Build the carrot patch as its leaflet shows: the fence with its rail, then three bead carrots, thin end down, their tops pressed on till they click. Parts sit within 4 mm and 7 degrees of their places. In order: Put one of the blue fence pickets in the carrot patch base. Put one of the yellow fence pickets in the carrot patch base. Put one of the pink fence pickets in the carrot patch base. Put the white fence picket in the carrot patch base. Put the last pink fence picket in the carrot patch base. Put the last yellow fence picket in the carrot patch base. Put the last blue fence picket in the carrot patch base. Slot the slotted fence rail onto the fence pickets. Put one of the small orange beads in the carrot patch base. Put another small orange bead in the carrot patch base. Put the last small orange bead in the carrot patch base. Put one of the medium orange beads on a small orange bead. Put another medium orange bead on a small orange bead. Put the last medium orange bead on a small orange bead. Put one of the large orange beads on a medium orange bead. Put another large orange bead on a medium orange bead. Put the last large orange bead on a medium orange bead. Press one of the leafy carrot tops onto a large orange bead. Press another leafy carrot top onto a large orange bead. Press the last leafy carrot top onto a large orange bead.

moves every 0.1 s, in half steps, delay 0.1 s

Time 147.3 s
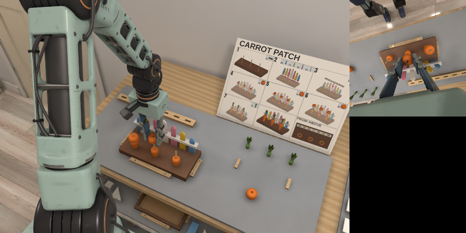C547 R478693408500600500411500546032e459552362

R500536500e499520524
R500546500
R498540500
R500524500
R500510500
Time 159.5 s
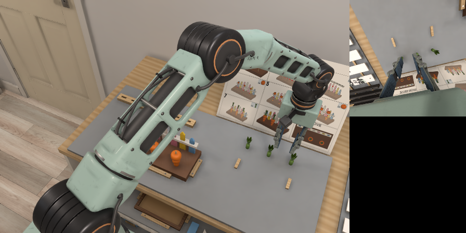C547 R584696402499600500411499546035e517586364

R528540502
R508524502
R500510502
R498504502
hold
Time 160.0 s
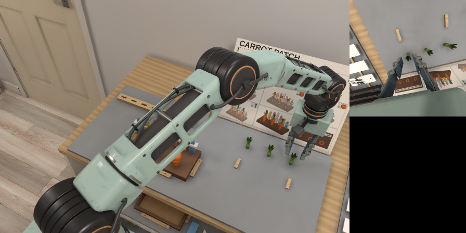C547 R591705402500600500411499546035e523597364

R500500500
hold
hold
R502518502
R501538506
R501550504
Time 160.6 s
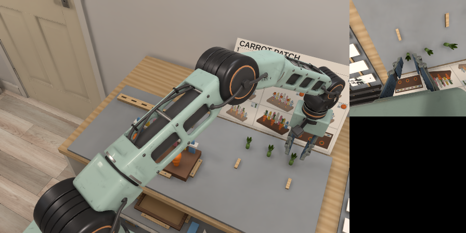C547 R591706403500600500411500546035e524597364

R502550502
R500542500
R500530500
R500518500
hold
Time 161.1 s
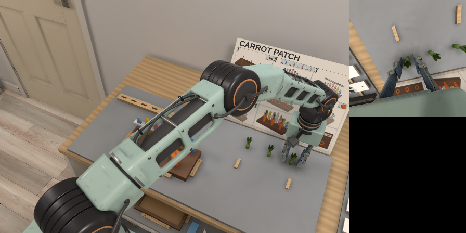C547 R592718403500600500411500546035e526606365

hold
R500500500500500500465
hold
hold
hold
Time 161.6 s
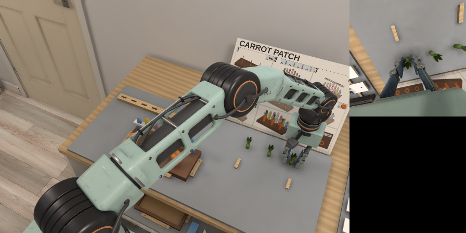C547 R592719403500600500411500546021e526606365

hold
hold
hold
hold
R498476500
R492452500
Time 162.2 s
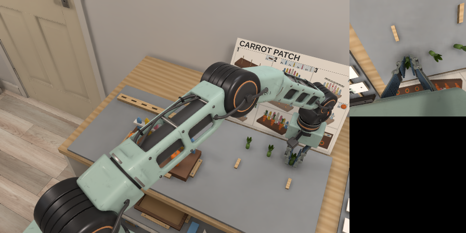C547 R592719403500600500411500546015e526606365

R469432499
R443430500
R418444498
R400464497498500502500e434418512
R392476497
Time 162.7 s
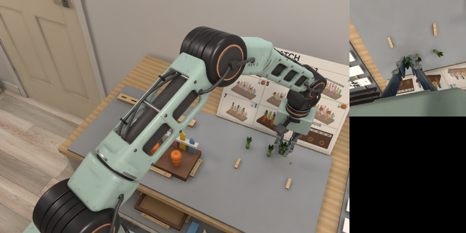C547 R577703403501600501411500546015e517586365

R394478497
R394478497
R394478497
R394480497
R394480497
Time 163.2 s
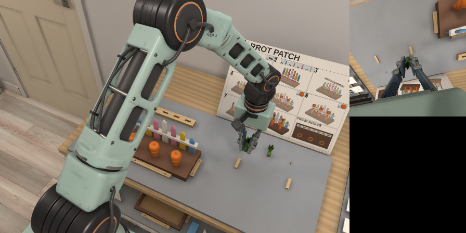C547 R548697401501600501411500547015e498568365

R394480497
R394480497
R394480497
R394480497
R394480497
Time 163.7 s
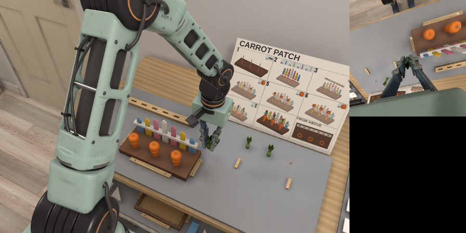C547 R519692400500600501412500547015e481555361

R398484496
R416496498
R441510499
R467518499
R490520500
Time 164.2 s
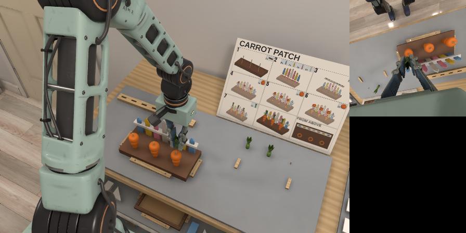C547 R497691399500600500412500547015e468549356

R500512500
hold
R500500500
hold
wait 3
R500504500
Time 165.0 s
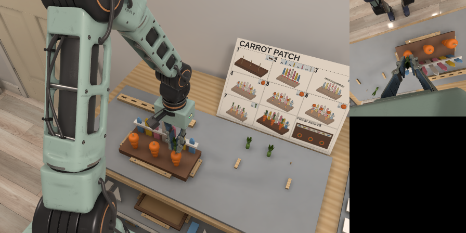C547 R496693399499600500412499547015e469551358

R500508502
R500510502
R500510500e495506511
R500510500e496506509
R498510500
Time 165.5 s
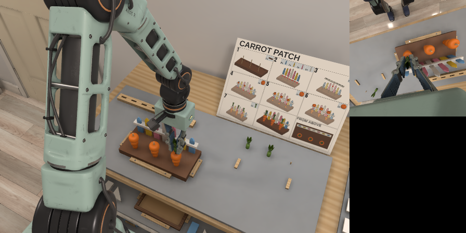C547 R496695399500600500412499547015e469552360

hold
hold
hold
hold
R500508500
R500518500
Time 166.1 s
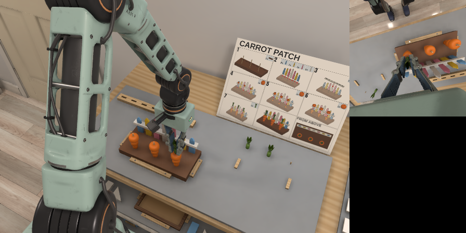C547 R496696399500600500412500547015e469552361

R500520500
R498518500
R498518500
hold
hold
hold
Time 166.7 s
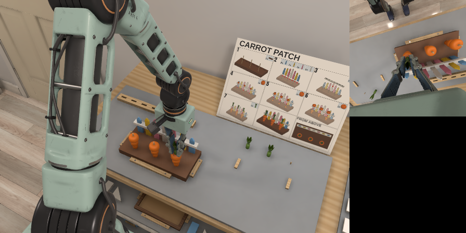C547 R496698399500600501412499547015e470554362

hold
R498510502
R498502500
R498498500
R498496500
hold
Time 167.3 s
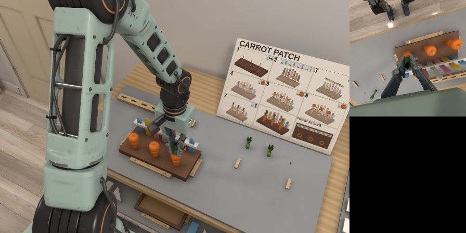C547 R496698399500600500412499547015e469553362

hold
hold
R500498502500500500518
hold
hold
hold
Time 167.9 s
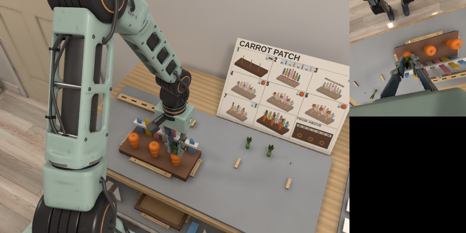C547 R496697399500600500412500547021e469553362

hold
hold
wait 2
R500476498
R500450498
R502424500
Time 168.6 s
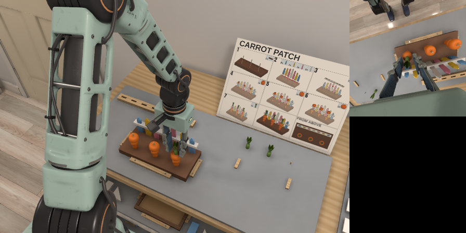C547 R496695399500600500412500547033e469552360

R510414502
R532432505
R558466507
R583498512
R595520515
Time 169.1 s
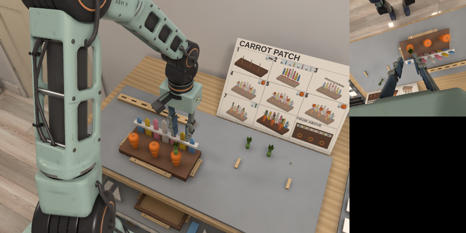C547 R501678400500600501412499547033e467546350

R601528514
R603530514
R603528514
R601528514
R601528514
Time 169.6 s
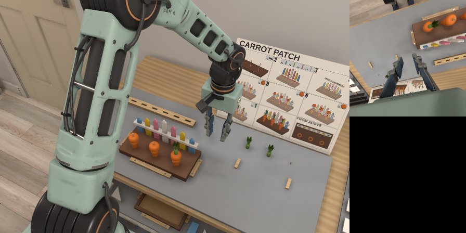C547 R530684405499600500412499547033e483556361

R601530514
R601528514e558558525
R601528514
R601530514
R595534513
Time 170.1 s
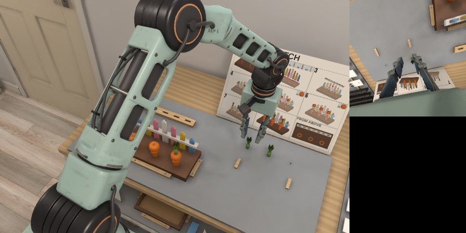C547 R555691408499600500412499547033e500572368

R572546510
R544554506
R518542504
R503522503
R500510502
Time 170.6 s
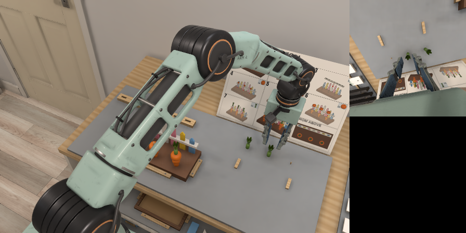C547 R575703411499600499412499547033e513589370

hold
hold
hold
R500518500
R502538502
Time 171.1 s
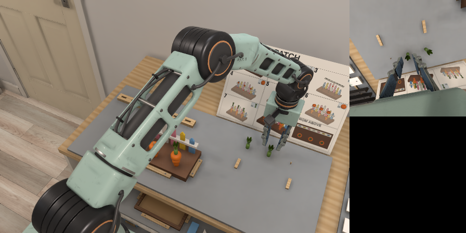C547 R575705411500600500412500547033e513589370

R503552503
R502550502
R500542500
R500530500
R500516500
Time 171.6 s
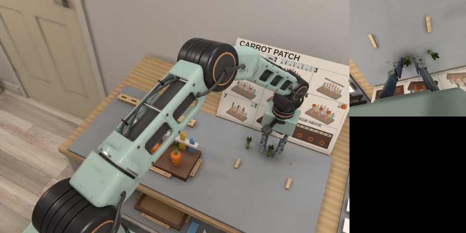C547 R575717412500600500412500547033e515597372

R500508500
hold
hold
R500500500500500500467
hold
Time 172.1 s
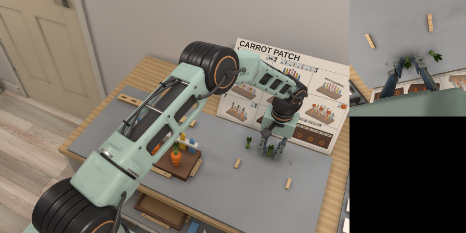C547 R575719412500600500412500547033e516598372

hold
hold
hold
hold
hold
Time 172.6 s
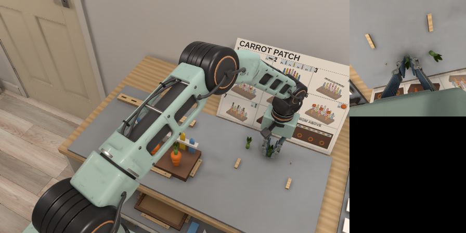C547 R575719412500600500412500547015e516599372

hold
R498476500
R494450499
R474430498
R447426499
R422438501
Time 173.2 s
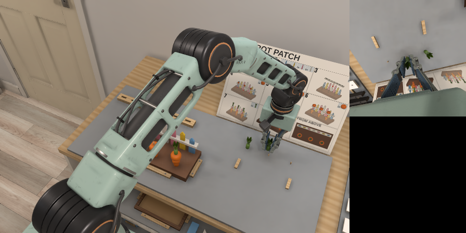C547 R571708412500600501412500547015e513590371

R406454500e430430503
R398464498e426434500
R398466498
R398468498498498502500
R398468498
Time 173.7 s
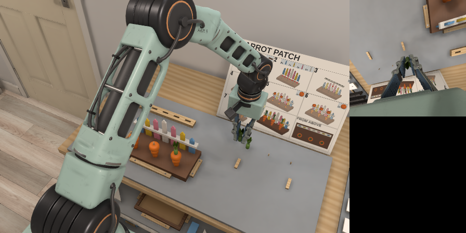C547 R548697411501600501412500547015e495570370

R396468498
R396468498
R398468498
R398468498
R398468498
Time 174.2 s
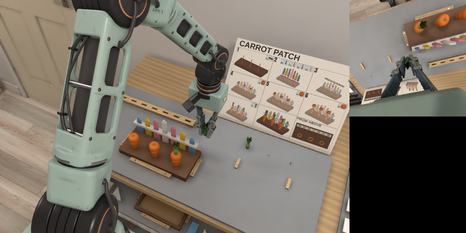C547 R517687410500600500411500546015e477557364

R398468498
R398470498498500500500
R398474498
R404496499
R414524500
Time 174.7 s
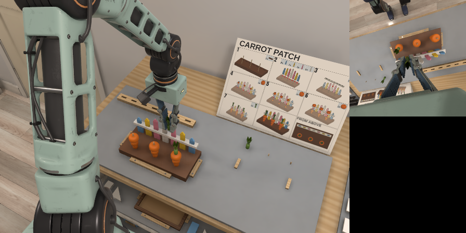C547 R489680409501600500411501546015e461548355

R445550498
R474562498
R492550500
R498530502
R500512500
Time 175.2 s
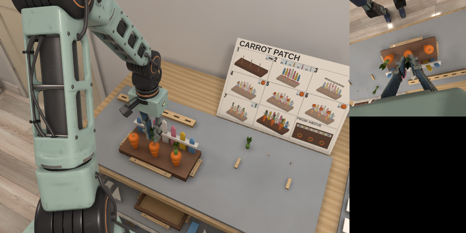C547 R478692408500600499411501546015e457552360

hold
hold
hold
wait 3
R498502500502500502500e498500502
hold
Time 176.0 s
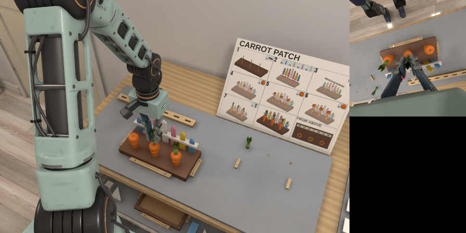C547 R479693408500600500411501546015e458552361

R500504500502500502500
R500504500
R500508500
R498510500
R500512500
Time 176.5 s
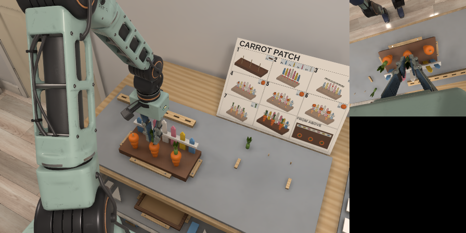C547 R478694408499600501411498546015e458553362

R500510500
hold
hold
hold
hold
hold
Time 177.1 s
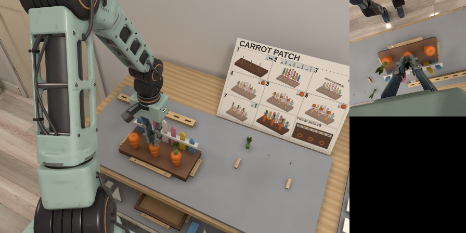C547 R478696408499600501411499546015e458554363

R498500500
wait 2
R498508500
R498516500
R498520502
R498518502
R498518500
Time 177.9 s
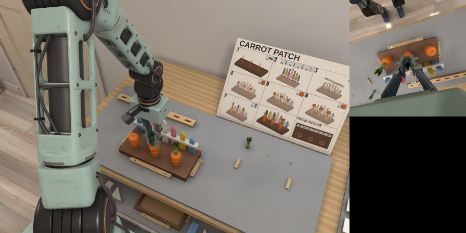C547 R478698408499600501411499546015e459555365

R498520500
hold
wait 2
R498510500
R498502500
R498498500
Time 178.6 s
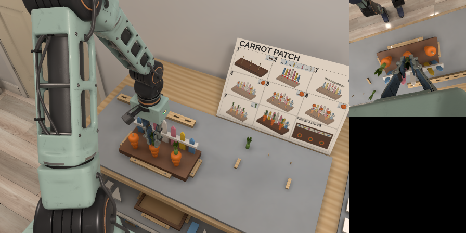C547 R478698408499600501411498546015e459555365

R498496500
hold
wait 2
R498496500500500500518
hold
hold
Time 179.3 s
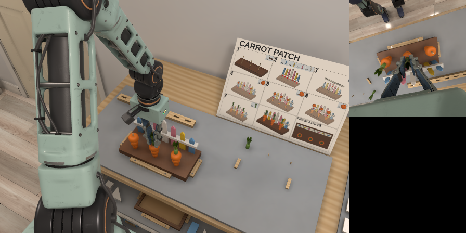C547 R478698408499600501411499546017e459554364

hold
hold
hold
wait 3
R500478500
R500450500
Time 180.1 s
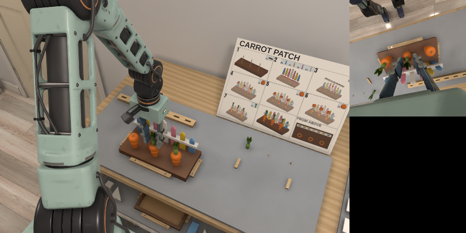C547 R478697408499600501411499546033e459554364

R502424500
R510414500
R532434505
R556466508498500500500
R579500513
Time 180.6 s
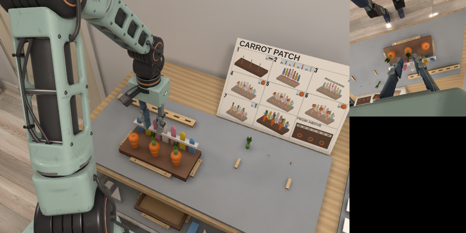C547 R481679408499600501411498546033e458546352

R595522513
R602532512
R603532514
R601532514
R599532514
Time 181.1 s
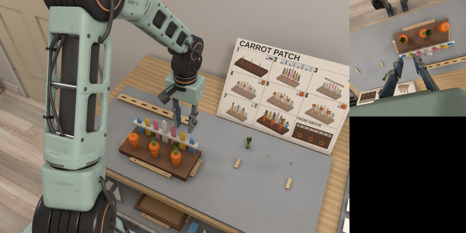C547 R503683412499600500411499546033e470553362

R602532512
R602532512
R599530514e551550528
R599530514e552554526
R599532514e559558521
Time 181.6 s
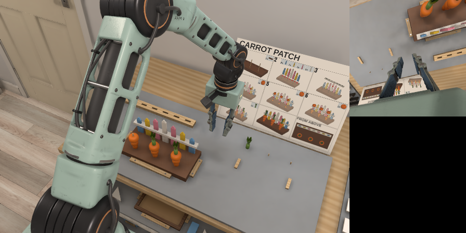C547 R534692416499600500411499546033e486566370

R598532511e560560515
R582536510501502496500e553558512
R558540509e539548509
R530532504e521530507
R508522502
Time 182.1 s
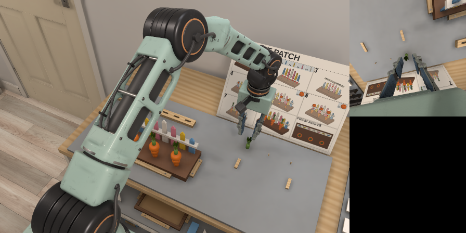C547 R557702420500600499412500547033e501582375

R500510502
R498506502
hold
hold
hold
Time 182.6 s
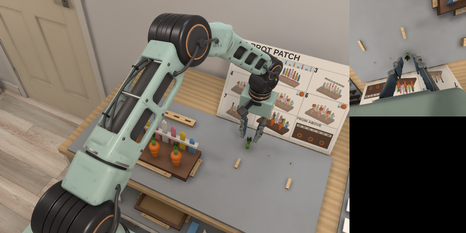C547 R558705420500600500412500547033e502585376

R500518500
R502536502
R502548502
R500548500
R500542500
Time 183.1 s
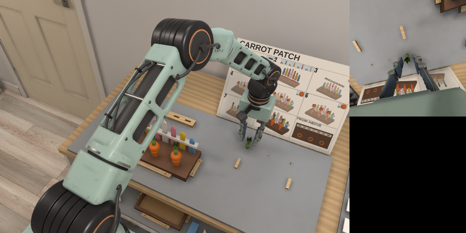C547 R558712420500600500412500547033e504589377

R500532500
R500518500
R500508500
hold
hold
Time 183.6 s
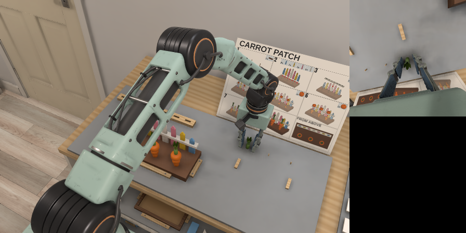C547 R558719420500600500412500547033e505593378

R500498500500500500467
hold
hold
hold
hold
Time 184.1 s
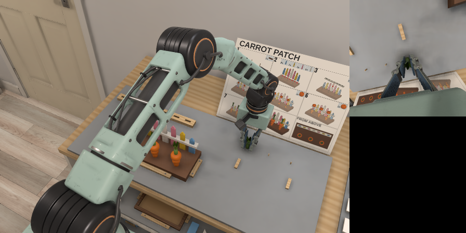C547 R558719420500600500412500547015e505593378

hold
hold
hold
R500476500
R496448501
R482422500
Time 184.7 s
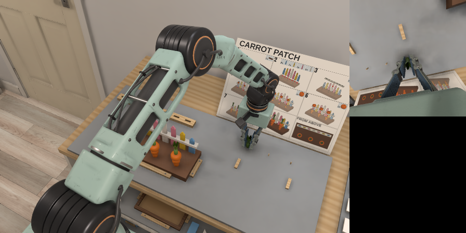C547 R558715420501600500412500547015e505592378

R461412500
R435422498
R415442498
R402460499
R394468499e430452491
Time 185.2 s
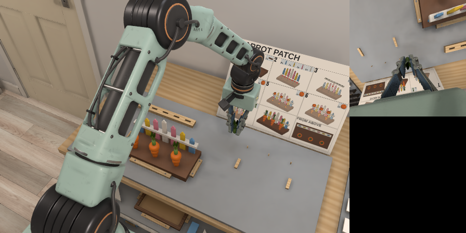C547 R542696420501600501412500547015e493573373

R392472499e431456489
R392472499e434458485
R394472497
R394474497
R394474499
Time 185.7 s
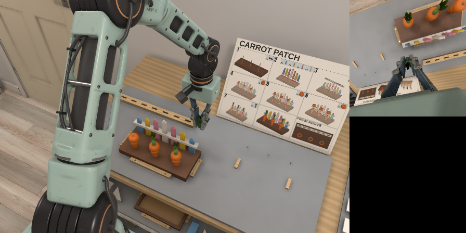C547 R512688419501600501412500547015e474560369

R394472499
R394472497
R394472497
R394474499
R394478499
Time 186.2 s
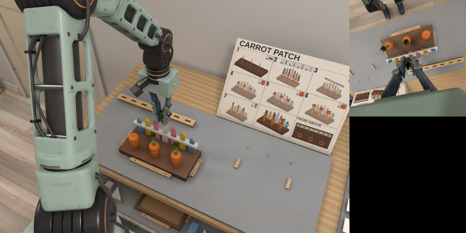C547 R483681418500600501412500547015e459551360

R400500499
R412524499
R441552499
R469564499
R492552500e491524531
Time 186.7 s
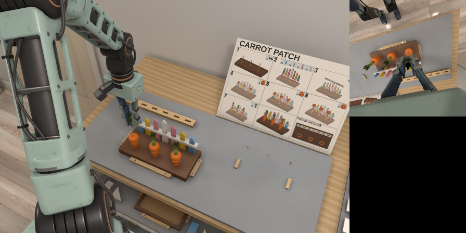C547 R462685417500600500412500547015e448551359

R500530500
R500512500500498500500
R500504500
hold
hold
hold
